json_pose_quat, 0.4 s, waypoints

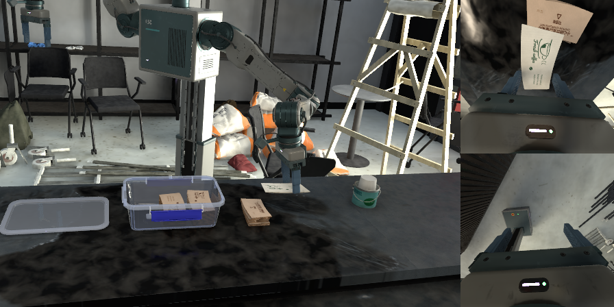R 451 -376 1355, 0 0 -100, 0 -100 0, 110. L 469 730 1102, -9 14 -99, -70 -71 -4, 65. Camera 1599 1148 1639, -82 -45 -36, -51 86 8
{"right": {"position": [0.451, -0.376, 1.355], "rotation": [0.001, 1.000, 0.000, -0.001], "gripper": 0.110}, "left": {"position": [0.469, 0.730, 1.102], "rotation": [0.049, -0.923, 0.375, 0.070], "gripper": 0.065}}

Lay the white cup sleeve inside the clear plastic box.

{"right": {"position": [0.451, -0.377, 1.354], "rotation": [0.000, 1.000, 0.000, 0.000]}, "left": {"position": [0.552, 0.654, 1.119], "rotation": [0.087, -0.779, 0.618, 0.056], "gripper": 0.063}}
